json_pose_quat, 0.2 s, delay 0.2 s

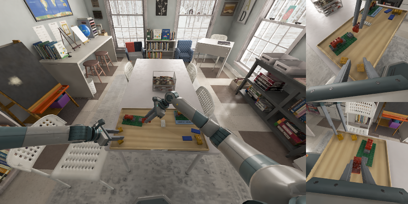R 634 -3 80, 2 63 -78, 100 -3 0, 31. L 529 176 73, 39 -49 -78, -79 -62 0, 48. Base. Camera 138 -6 713, 73 -7 -68, -9 -100 0
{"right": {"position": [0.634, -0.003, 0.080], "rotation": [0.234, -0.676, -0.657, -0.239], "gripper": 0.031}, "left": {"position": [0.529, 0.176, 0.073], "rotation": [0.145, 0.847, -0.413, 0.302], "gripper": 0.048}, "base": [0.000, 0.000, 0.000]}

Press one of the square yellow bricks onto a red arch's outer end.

{"right": {"position": [0.675, 0.057, 0.071], "rotation": [0.207, -0.742, -0.580, -0.264], "gripper": 0.021}, "left": {"position": [0.513, 0.181, 0.065], "rotation": [0.148, 0.841, -0.426, 0.297]}}
